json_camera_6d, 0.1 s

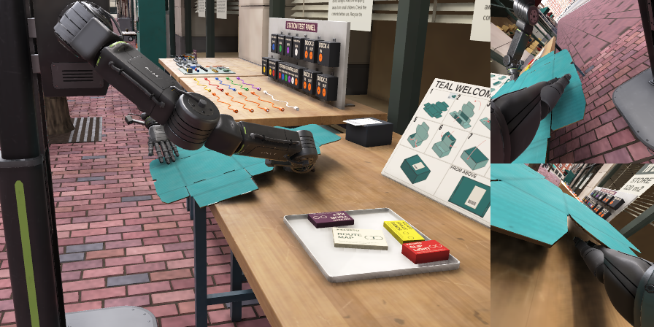R 137 69 1381, 2 87 49, 13 -49 86, 25, tips 47 87 62, 22 120 81, 3 129 86, -15 122 82, -33 101 74. L -276 -4 1608, 3 98 21, -42 -18 89, 25, tips 47 -87 63, 23 -120 81, 4 -129 86, -15 -122 82, -33 -104 71. Base. Camera 1236, 1 -96 -29
{"right": {"position": [0.137, 0.069, 1.381], "rotation": [-0.992, -0.045, 0.119, 0.126, -0.490, 0.863], "gripper": 0.025, "thumb": [0.047, 0.087, 0.062], "index": [0.022, 0.120, 0.081], "middle": [0.003, 0.129, 0.086], "ring": [-0.015, 0.122, 0.082], "little": [-0.033, 0.101, 0.074]}, "left": {"position": [-0.276, -0.004, 1.608], "rotation": [-0.908, 0.113, -0.403, -0.418, -0.183, 0.890], "gripper": 0.025, "thumb": [0.047, -0.087, 0.063], "index": [0.023, -0.120, 0.081], "middle": [0.004, -0.129, 0.086], "ring": [-0.015, -0.122, 0.082], "little": [-0.033, -0.104, 0.071]}, "base": [0.000, 0.000, 0.000]}

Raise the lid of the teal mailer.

{"right": {"position": [0.137, 0.069, 1.381], "rotation": [-0.992, -0.046, 0.119, 0.126, -0.491, 0.862], "gripper": 0.024, "thumb": [0.047, 0.087, 0.063], "index": [0.023, 0.120, 0.081], "middle": [0.003, 0.129, 0.086], "ring": [-0.015, 0.122, 0.082], "little": [-0.033, 0.103, 0.072]}, "left": {"position": [-0.274, -0.033, 1.598], "rotation": [-0.893, 0.121, -0.433, -0.449, -0.179, 0.876], "gripper": 0.025, "thumb": [0.047, -0.088, 0.063], "index": [0.023, -0.120, 0.082], "middle": [0.003, -0.128, 0.086], "ring": [-0.016, -0.122, 0.082], "little": [-0.033, -0.103, 0.072]}, "base": [0.000, 0.000, 0.000]}
